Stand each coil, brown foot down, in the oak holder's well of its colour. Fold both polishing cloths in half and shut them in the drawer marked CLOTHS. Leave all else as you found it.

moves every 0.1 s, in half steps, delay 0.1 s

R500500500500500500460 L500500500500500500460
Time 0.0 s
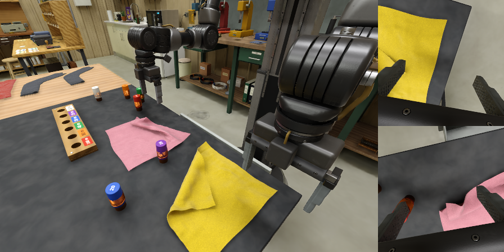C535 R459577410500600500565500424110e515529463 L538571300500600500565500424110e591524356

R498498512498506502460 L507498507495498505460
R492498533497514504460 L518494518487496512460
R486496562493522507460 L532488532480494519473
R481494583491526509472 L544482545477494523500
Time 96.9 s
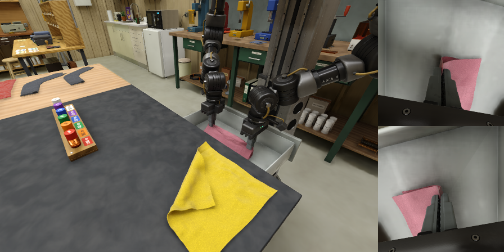C535 R525622422500600499577501564002e529534492 L559621381500600500423500436002e626530370

R512522513 L513520510
hold
L500502498
hold
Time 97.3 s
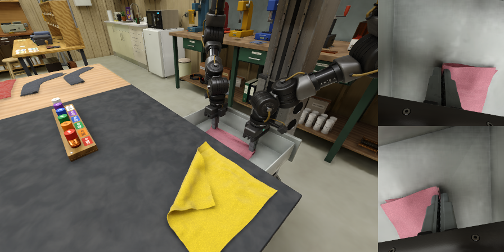C535 R528627425500600499577501564002e528534493 L562626384500600500423500436002e626530371

hold
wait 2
R498500500500500500522 L500498498500500500521
hold
hold
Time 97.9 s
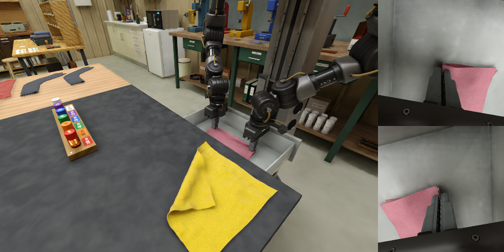C535 R528627425500600499577501564002e529534493 L562627384500600500423500436002e626530371

hold
hold
L498500500
R500488498 L498492500
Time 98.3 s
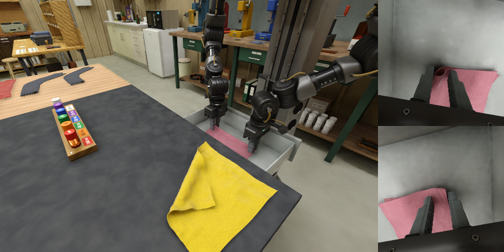C535 R528627425500600499577501564024e528534493 L562627384500600500423500436023e626530371

R500468498 L498472500
R500442500 L500448500
R500418500496500501500 L500428500500498502500
R500398498492500501500 L500412500502498504500
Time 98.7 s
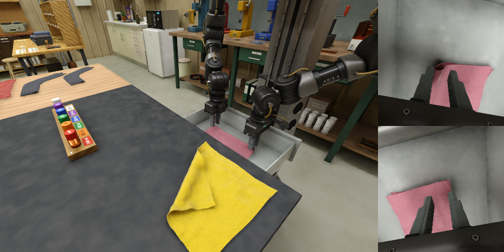C535 R528620425500600499577501564024e529533495 L562620384500600500423500436023e628529370

R499384496490498501500 L498398500503498506500
R493382489490498503500 L492392499503500506500
R478386473488498504500 L483390492503500508500
R457406451488500504476 L467402482503498508476
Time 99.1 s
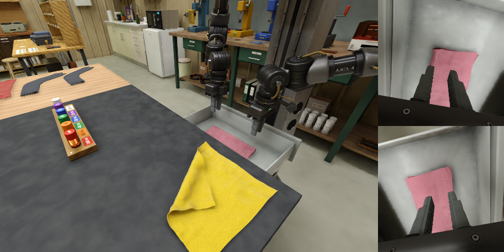C535 R527598424498600493576506565024e536532503 L561601384496600502423498436023e633527360

R437434432489500506500 L443420467501498508500
R423462417489500507500 L422444456499498508500
R414480408487498508500 L407468448499498510500
R411490407487498508500 L400484446497498510500
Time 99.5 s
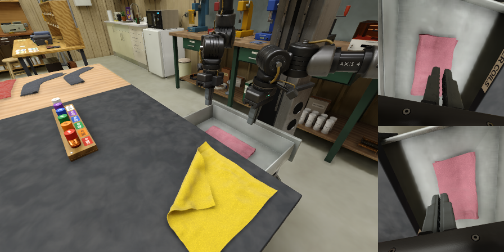C535 R518587413495599486576513564001e542534493 L553588378491600503424495435006e626528347

R414492408487500510500 L400492444497498510500
R416492408487500510500 L400492442495500509500
R413492404487500510500 L400494440495498509500
R413492406487500510500 L400492440493498511500
